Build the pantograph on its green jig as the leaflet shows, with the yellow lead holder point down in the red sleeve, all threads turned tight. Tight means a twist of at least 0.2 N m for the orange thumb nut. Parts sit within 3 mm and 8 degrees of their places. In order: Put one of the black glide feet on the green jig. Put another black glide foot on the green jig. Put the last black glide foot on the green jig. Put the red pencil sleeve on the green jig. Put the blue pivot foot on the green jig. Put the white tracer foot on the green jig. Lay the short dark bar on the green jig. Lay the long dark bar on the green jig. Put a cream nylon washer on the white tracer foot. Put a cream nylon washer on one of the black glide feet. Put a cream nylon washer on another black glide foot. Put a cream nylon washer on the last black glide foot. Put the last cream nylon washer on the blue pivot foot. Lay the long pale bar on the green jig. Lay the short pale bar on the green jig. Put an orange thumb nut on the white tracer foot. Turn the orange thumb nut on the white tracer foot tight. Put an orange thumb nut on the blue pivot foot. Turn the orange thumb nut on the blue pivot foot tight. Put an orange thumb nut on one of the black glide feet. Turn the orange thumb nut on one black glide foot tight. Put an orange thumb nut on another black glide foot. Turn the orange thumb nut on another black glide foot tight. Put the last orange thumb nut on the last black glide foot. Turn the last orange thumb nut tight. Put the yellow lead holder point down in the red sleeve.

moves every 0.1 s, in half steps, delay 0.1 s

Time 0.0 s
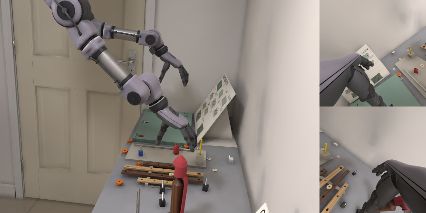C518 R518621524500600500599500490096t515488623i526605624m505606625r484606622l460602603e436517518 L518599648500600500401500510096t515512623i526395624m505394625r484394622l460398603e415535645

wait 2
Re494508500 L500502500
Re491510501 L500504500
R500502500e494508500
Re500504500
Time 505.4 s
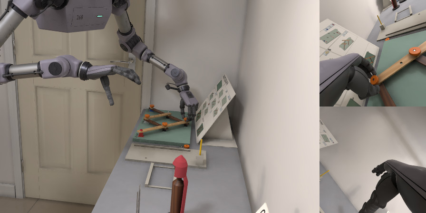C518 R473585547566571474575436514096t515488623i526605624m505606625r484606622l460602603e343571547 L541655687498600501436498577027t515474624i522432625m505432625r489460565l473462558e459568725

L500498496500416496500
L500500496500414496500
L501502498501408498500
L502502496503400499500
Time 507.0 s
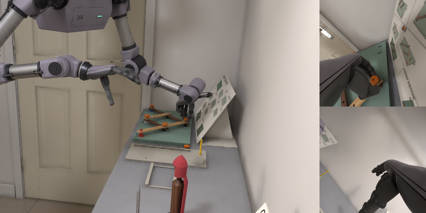C518 R473585547566571474575436514096t515488623i526605624m505606625r484606622l460602603e343571547 L542656686501600500547499412028t515474624i522432625m505432625r489460566l473462559e475588675

hold
hold
hold
L502500501501500503500t500498500i500503500m500503500
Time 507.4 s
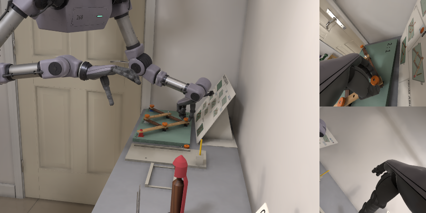C518 R473585547566571474575436514096t515488623i526605624m505606625r484606622l460602603e343571547 L542655686500600500563500422028t515474624i522432625m505432625r489460566l473462559e479586675

Lt500496500i500505500m500505500
hold
L500500500500508500500i500502499m500501499
L500500500498546499500t501487496i500506498m500505497r500499498l500500498
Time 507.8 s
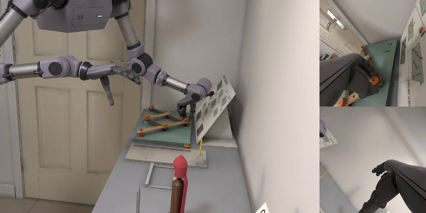C518 R473585547566571474575436514096t515488623i526605624m505606625r484606622l460602603e343571547 L542655686499600501563501422022t515472624i522435626m505435625r489460566l473462559e480586674

L498502499498584499500t503476491i499511496m500510495r500500497
L496502498500604500500t503474490i499514496m500512495l500500497
L498500499500606500500t503473489i499515495m500513495r500500497
L498500499500608500500t502473489i499517494m500514494r500500497l500500498
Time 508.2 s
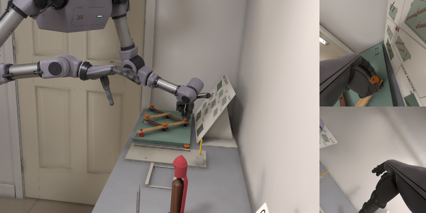C518 R473585547566571474575436514096t515488623i526605624m505606625r484606622l460602603e343571547 L542655686499600500517500401018t516468623i522435625m505436624r489460563l473462557e468589677

L497500501498608499500t502474490m500513495l500500498
L497500501498606499500t502477491i499515495m500512495r500500497l500500498
L499500502498608499500t502479492i499513496m500510496l500500498
L500500500498608499500t502481494i499512497m500509497r500499497l500499498
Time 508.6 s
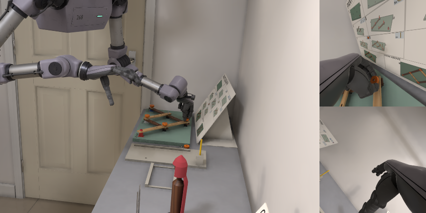C518 R473585547566571474575436514096t515488623i526605624m505606625r484606622l460602603e343571547 L541655686498600501442500418018t515469623i522436625m505437624r489460560l473462555e450589688

L499500502496608498500t501483494i499511497m500508497l500499498
L497500501496606498500t501484495i499510497l500499498
L497500501498606499500t501486496i499509498m500507498r500499499
L499500502497598501500t501487496m500506498l500499499
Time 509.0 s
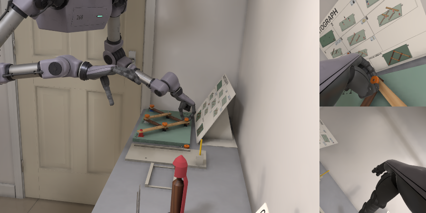C518 R473585547566571474575436514096t515488623i526605624m505606625r484606622l460602603e343571547 L541655686499600501401499483018t515469623i522436625m505437625r488459557l473461552e443582707

L499500502496590500500i499508498r500499499
L499502502497588501500t501488497m500505498r500499499l500499499
L499502502497582501500t501489497i500507498
L499502502498582504500t501490497m500504498
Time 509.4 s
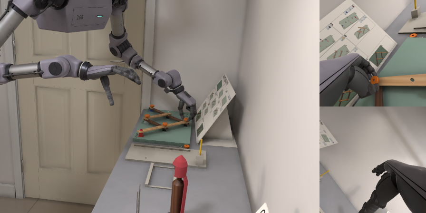C518 R473585547566571474575436514096t515488623i526605624m505606625r484606622l460602603e343571547 L541655686500600501413499549019t515470624i522436625m505437625r488458556l472460551e450573721

L500502504498584504500t501489497i500506498m500504499
L499500502497588503500t501488497i499507498
L499500502497594503500t501485495i499509497m500506498
L500500500497600501500t501484495i499510497m500507497
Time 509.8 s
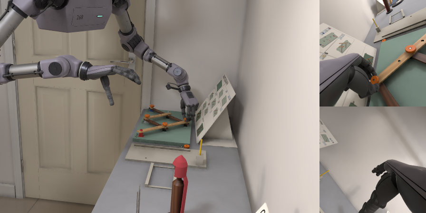C518 R473585547566571474575436514096t515488623i526605624m505606625r484606622l460602603e343571547 L541655687500600501457499590019t515470624i522435625m505436625r488457556l472460551e465567725

L500500500499604502500
L502500501498606504500
L503500499500610504500t501484495
L501500498500610504500
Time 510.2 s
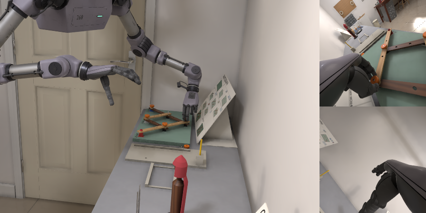C518 R473585547566571474575436514096t515488623i526605624m505606625r484606622l460602603e343571547 L541655687501600500529499596018t515469624i522436625m505437624r488457556l472460551e480571712

L500500500501608503500
L501500498501606503500
L501500498501584503500
L501498498501544503500
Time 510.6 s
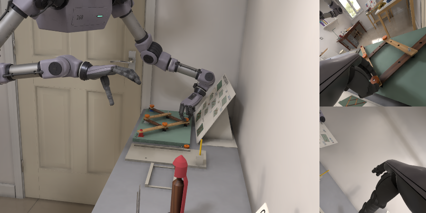C518 R473585547566571474575436514096t515488623i526605624m505606625r484606622l460602603e343571547 L542656687501600499588500547018t515469624i522436625m505437624r488457556l472460551e492575692

hold
L500500500t500487496i499509497m500506498
Lt500490497i499507498m500504499
Lt500495499i500504499m500502499
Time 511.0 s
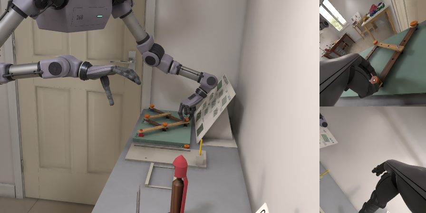C518 R473585547566571474575436514096t515488623i526605624m505606625r484606622l460602603e343571547 L542655687499600500596501529019t515469624i522436625m505437624r488457556l472460551e494576687

L500500500503500499500t500499500i500500501m500501500
L500500500503476499500t501500500i500499500m500499500
L498500499501434498500t500500499
L499500502501404498500t500501500i500499500m500499500
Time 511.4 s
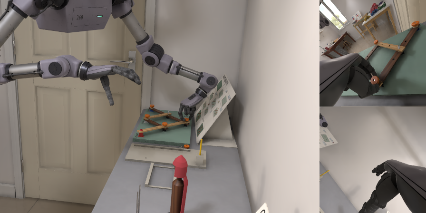C518 R473585547566571474575436514096t515488623i526605624m505606625r484606622l460602603e343571547 L542655686500600501594500535021t515471624i522434626m505436625r488457556l472460551e494576688

L497500503500392500500i500499500m500499500
L497500501498392499500t500501500i500498500m500498500
L497498501497392497500
L497498501497392497500t500501500i500499500r500501502l500501501
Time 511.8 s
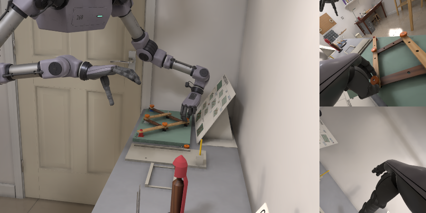C518 R473585547566571474575436514096t515488623i526605624m505606625r484606622l460602603e343571547 L542656687499600502546498589024t515472624i522433626m505434625r488457556l472460551e484573707

L498500499496392498500t500502500r500501505l500501504
L499502497499396497500m500499500r500503506
L498502499499402497500r500502506l500501505
L496500498499410497500t500501501r500501505l500501505
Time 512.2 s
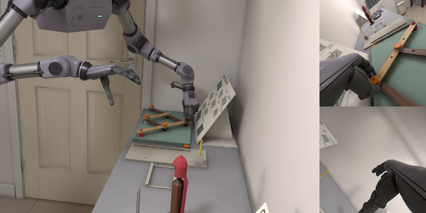C518 R473585547566571474575436514096t515488623i526605624m505606625r484606622l460602603e343571547 L541656687499600502471497596027t515474624i522432626m505433625r488459560l473461554e468568723

L499500497500414496500r500500504
L500500496500414496500
L500500496500416496500l500500501
L499498497502416496500
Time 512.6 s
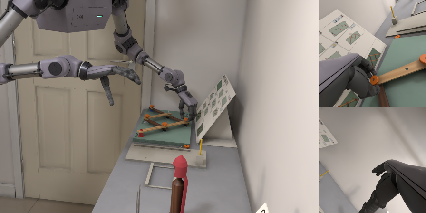C518 R473585547566571474575436514096t515488623i526605624m505606625r484606622l460602603e343571547 L541655687498600501420498559028t515475625i522432626m505432625r489460565l473462559e454571723

L499500497502414496500
L501502498502404496500
L502502496503396497500
L503500497503392497500
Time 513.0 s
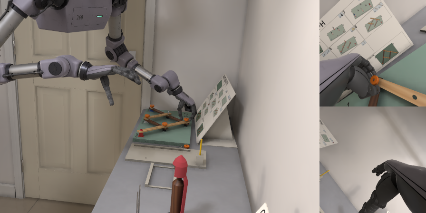C518 R473585547566571474575436514096t515488623i526605624m505606625r484606622l460602603e343571547 L541655686499600500400499499028t515475625i522432626m505432625r489460566l473462559e444579711

L503500497503392499500
L503500499503394499500
L503498499504392500500
L501498498504392500500
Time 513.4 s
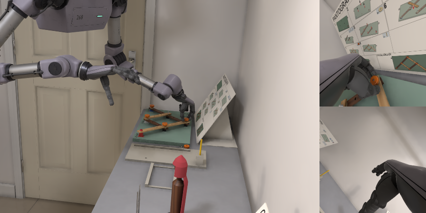C518 R473585547566571474575436514096t515488623i526605624m505606625r484606622l460602603e343571547 L541655686500600499430499429028t515475625i522432626m505432625r489460566l473462559e447588692

L503498499502392501500
L502500501502392501500
L502500501502390501500
L502498501503392503500
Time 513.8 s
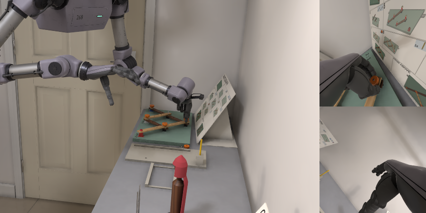C518 R473585547566571474575436514096t515488623i526605624m505606625r484606622l460602603e343571547 L542656686501600500501500400028t515475625i522432626m505432625r489460566l473462559e463590679

L500496500501398503500
L502496501501436503500
L499498502501476503500
hold
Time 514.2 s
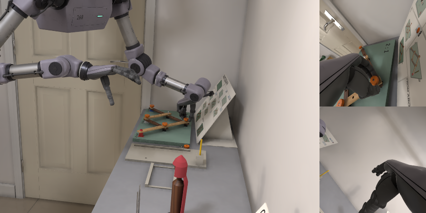C518 R473585547566571474575436514096t515488623i526605624m505606625r484606622l460602603e343571547 L542655686501600500562500421028t515475625i522432626m505432625r489460566l473462559e479586674

L498500499
Lt500497500i500503500m500501500
Lt500495500i500505500m500504500
L501500498t500498500i500502500m500502501
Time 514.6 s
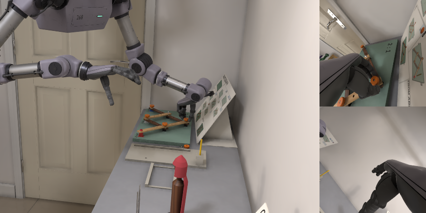C518 R473585547566571474575436514096t515488623i526605624m505606625r484606622l460602603e343571547 L542655686500600501563501423027t515474625i522432626m505432625r489460566l473462559e480586674

L501500498498502499500t501490497i500505498m500504498r500500499
L501500498498510499500t502483494i499508497m500506497r500500497l500500497
L500500500500544500500t501488496i499507498m500505498
L500500500500584500500t501486496i499509498m500506498r500500497
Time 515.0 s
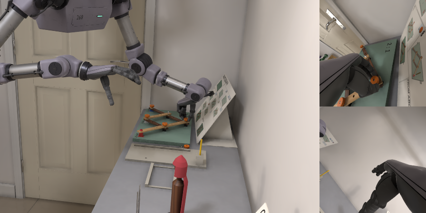C518 R473585547566571474575436514096t515488623i526605624m505606625r484606622l460602603e343571547 L542655686500600500561500421019t515469624i522434625m505435624r489460564l473462559e479586674

L496502498500602500500t502481494i499512497m500509497r500500497l500500498
L498502499500606500500t502478492i499514496m500510496l500500498
L498500499500608500500t502476491i499514495m500510496r500500497l500500498
L498500499498608499500t502478492i499513496r500499497l500499498
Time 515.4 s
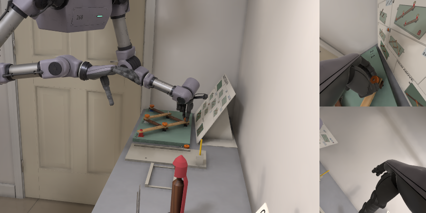C518 R473585547566571474575436514096t515488623i526605624m505606625r484606622l460602603e343571547 L542655686499600500498500400018t515468624i522435625m505436624r489460561l473462555e463590678

L497500501498608499500t502480493i499512496m500509497l500499498
L499500502498608499500t503481494i499511497m500508497r500499498l500499498
L500500500498610499500t502482494i499510497m500507497r500499498l500499498
L500500500496608498500t502484494m500506497
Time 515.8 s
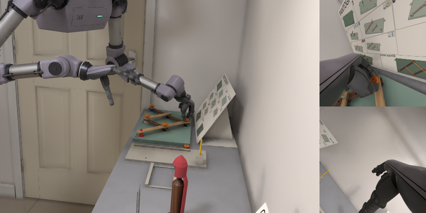C518 R473585547566571474575436514096t515488623i526605624m505606625r484606622l460602603e343571547 L541655686499600501428500430018t515469624i522435625m505436624r488459558l473461553e448588692

L499500502496610498500t502485495i499509497m500506498r500499499l500499499
L499500502496606498500m500505498r500499499
L499500502496596498500t502483495i499510497m500506498
L499500502498590499500t502482494m500507497r500499500
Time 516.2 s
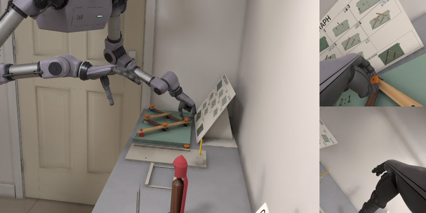C518 R473585547566571474575436514096t515488623i526605624m505606625r484606622l460602603e343571547 L541656686499600501400499502019t515469624i522435625m505436624r488458556l472460551e444580711

L502500501497586501500t502480493i499512496m500509497
L502500501497584501500
L501500503497584501500
L500500500498586504500
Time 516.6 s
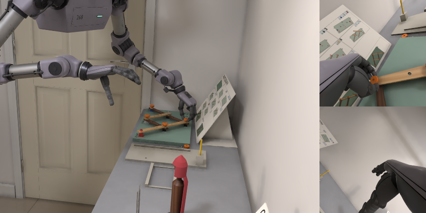C518 R473585547566571474575436514096t515488623i526605624m505606625r484606622l460602603e343571547 L541656686500600501420499561018t515469624i522435625m505436624r488457556l472460551e453571723

L502500501498588504500
L502498501497592503500
L501498498497600503500
L503500499498606504500
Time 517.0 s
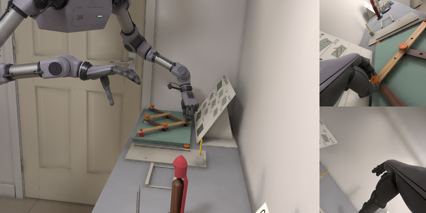C518 R473585547566571474575436514096t515488623i526605624m505606625r484606622l460602603e343571547 L541656687501600501473499596018t515469624i522435625m505436624r488457556l472460551e468567723

L503500499498608504500
L501498498498608504500
L501500498501606503500
L502500496501608503500
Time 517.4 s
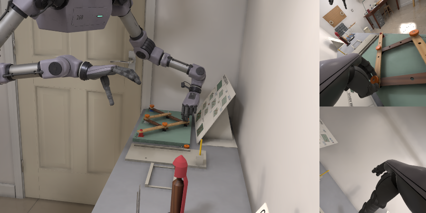C518 R473585547566571474575436514096t515488623i526605624m505606625r484606622l460602603e343571547 L542656687501600500547500588018t515469624i522435625m505436624r488457556l472460551e484573707

L502498496501608503500t502481494i499511497m500507497
L502498496501586503500
L500498496503544503500
hold
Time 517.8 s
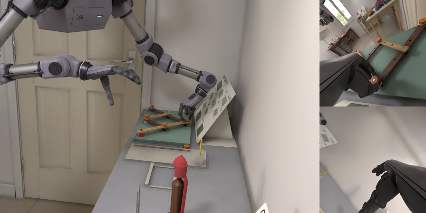C518 R473585547566571474575436514096t515488623i526605624m505606625r484606622l460602603e343571547 L542656686501600499594500534018t515469624i522435625m505436624r488457556l472460551e493576689

L500500500502502501500t502483494i499511497m500507498
Lt502483495i499510497m500506498
Lt502484495
Lt501492498i500505499m500503499
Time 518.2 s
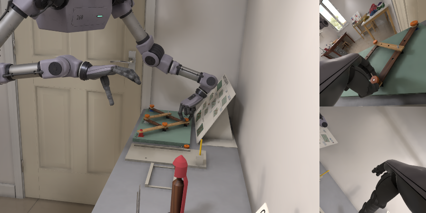C518 R473585547566571474575436514096t515488623i526605624m505606625r484606622l460602603e343571547 L542656686500600500596500529019t515469624i522435625m505436625r488457556l472460551e494576687

L498498499t499500500i500501500m500501500
L498498499500476500500t500501500i500499500m500499500
L500500500500434500500
L499500502500404500500t500500499i500499500m500499500
L498500504498392499500i500499500m500498500
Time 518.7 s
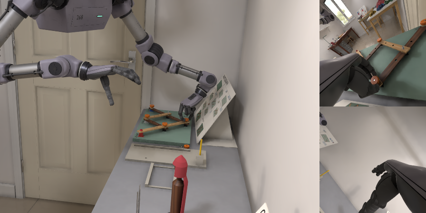C518 R473585547566571474575436514096t515488623i526605624m505606625r484606622l460602603e343571547 L542656686500600501588500548022t515471624i522434625m505435625r488457556l472460551e492576691

L497500503498390499500t500501500i500498500
L497498501498394499500
L498498499498390499500
L496500498498390499500t500502500i500501500r500501503l500501503
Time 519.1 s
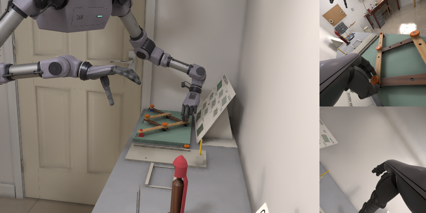C518 R473585547566571474575436514096t515488623i526605624m505606625r484606622l460602603e343571547 L542656687500600502529499596025t515472624i522432625m505433625r488457556l472460551e480572712

L496500498499396497500i500501500m500499500r500502506l500501504
L498500499499402497500r500503507l500501504
L498500499499410497500r500502506l500501504
L499500497500414496500i500499500r500501504l500501504
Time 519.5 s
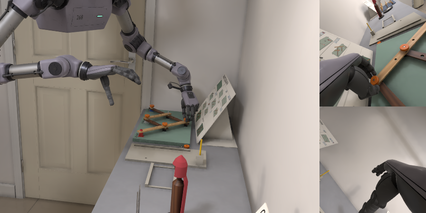C518 R473585547566571474575436514096t515488623i526605624m505606625r484606622l460602603e343571547 L541655687498600501455498589027t515474624i522432625m505432625r489459561l473461555e465567725

L498500495500414496500l500501503
L500500496500416496500l500501502
L502500496500416496500r500500501
L501500498501414498500t500501500
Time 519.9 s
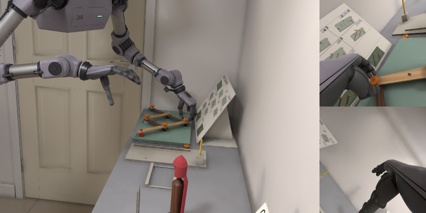C518 R473585547566571474575436514096t515488623i526605624m505606625r484606622l460602603e343571547 L541655686499600500411499546027t515474624i522431625m505432625r489460565l473462559e450573721

L499502497503406499500
L502500496503396499500
L502500496503390497500
L503500499503390497500
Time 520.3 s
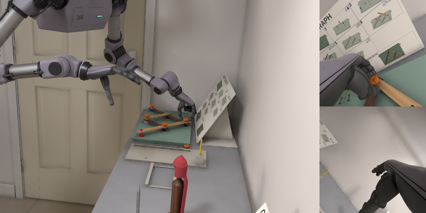C518 R473585547566571474575436514096t515488623i526605624m505606625r484606622l460602603e343571547 L541655686499600499402498481028t515475624i522431625m505432625r489460566l473463559e443582707

L503500499503392499500
L503498499502392501500
L503498499504392502500
L503500499504390502500
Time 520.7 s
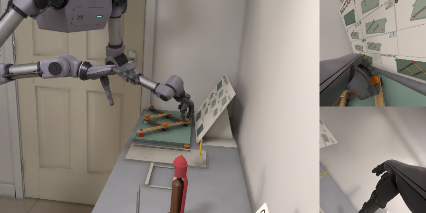C518 R473585547566571474575436514096t515488623i526605624m505606625r484606622l460602603e343571547 L541655686500600498444499417028t515475624i522431625m505432625r489460566l473463559e450589689

L503500499504394502500
L502498501501392503500
L502498501501392503500
L502498501501398503500
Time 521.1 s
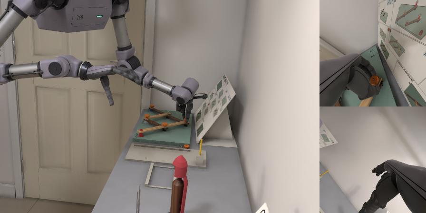C518 R473585547566571474575436514096t515488623i526605624m505606625r484606622l460602603e343571547 L542656686501600499519499402028t515475624i522431625m505432625r489460566l473463559e468589677

L500496500503434503500
hold
hold
hold
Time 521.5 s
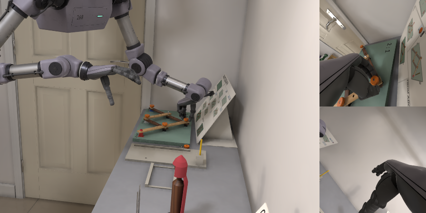C518 R473585547566571474575436514096t515488623i526605624m505606625r484606622l460602603e343571547 L542655686500600500563500422028t515475624i522431625m505432625r489460566l473463559e480586674

L502500501i500502500m500501500
L501502503498500499500t500496500i500505500m500504500
hold
L500500500500508500500i500501500m500504501
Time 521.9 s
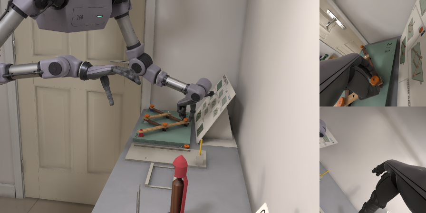C518 R473585547566571474575436514096t515488623i526605624m505606625r484606622l460602603e343571547 L542655686500600500563500422027t515474624i522433626m505433625r489460566l473463559e480586674

L501500498500546500500t500501500i500501499m500499500
L499502497498588499500t502488497i499508498m500505498r500500499l500500499
L496502498500608500500t503477492i499514496m500512494r500500497l500500498
L498500499500612500500t504468487i499518494m500516493l500500497
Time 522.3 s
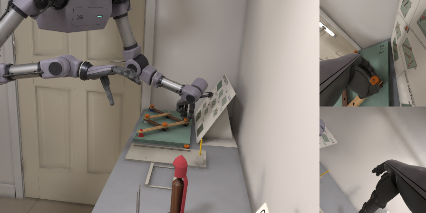C518 R473585547566571474575436514096t515488623i526605624m505606625r484606622l460602603e343571547 L542656686500600499535499406021t515471624i522435625m505435625r489460566l473463559e472588676

L501500498499612497500t503471488m500514494r500500497
L498500499499614497500t503473489r500500497l500500498
L498498499499614497500t502476491i499516495m500512495l500500498
L500500500498610499500t502479493i499513496m500510496r500500497l500500498
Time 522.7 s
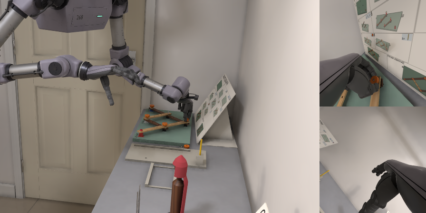C518 R473585547566571474575436514096t515488623i526605624m505606625r484606622l460602603e343571547 L541656686499600500455499411018t515469623i522436625m505437624r489460562l473463556e453590686

L499500502498614499500t502483494i499512497m500509497r500499497l500500498
L497500501498614499500t502486496i499510498m500507498l500499498
L498500499496610498500t501488497i499508498m500505498r500499498l500499498
L500500500496606498500t500492498i499507498m500504499r500499498
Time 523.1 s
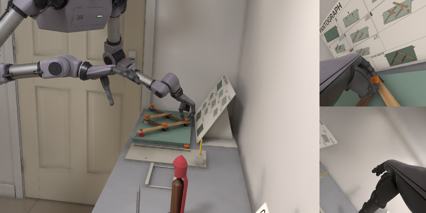C518 R473585547566571474575436514096t515488623i526605624m505606625r484606622l460602603e343571547 L541656686499600501404499471018t515469624i522436626m505437625r488459558l473462553e444583704

L499500502496596498500t501493498i500506498m500503499l500499499
L499500502498590499500t501494498i500505498m500502499r500499499l500499499
L499500502498576499500r500499499
L500498500497544501500t500491498i500506499m500503499l500499499
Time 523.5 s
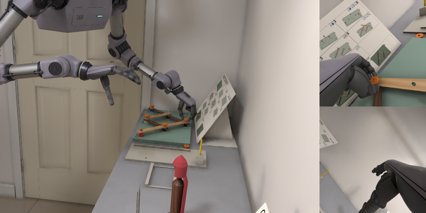C518 R473585547566571474575436514096t515488623i526605624m505606625r484606622l460602603e343571547 L541656686500600501409500541020t515471624i522436625m505437625r488458556l473461552e449574719

Lt500486496i499509498m500506498r500499500
Lt500484495i499510497
Lt500487496i499509497
Lt502481494i499512496m500508497
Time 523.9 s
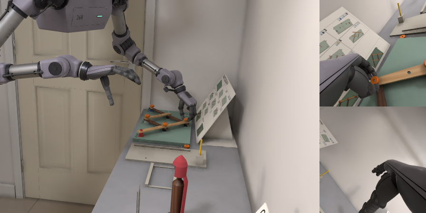C518 R473585547566571474575436514096t515488623i526605624m505606625r484606622l460602603e343571547 L541656686500600500418500558019t515470624i522436626m505437625r488457556l472460551e453571723

L500500500500502500500t504468486i499518493m500515493r500501501l500500501
Lt505461480i498523491m500519491
Lt505461480r500501500
L501498498500508500500t505460480i498524491m500519491r500499499l500500499
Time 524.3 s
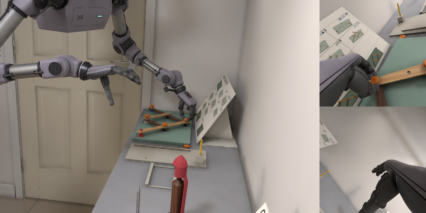C518 R473585547566571474575436514096t515488623i526605624m505606625r484606622l460602603e343571547 L541656686500600500419500558017t515469623i522436625m505437625r488458557l472460552e453571723

L500500500500532500500
L500500500500554500500
L501500503500562500500
L502500501499562502500
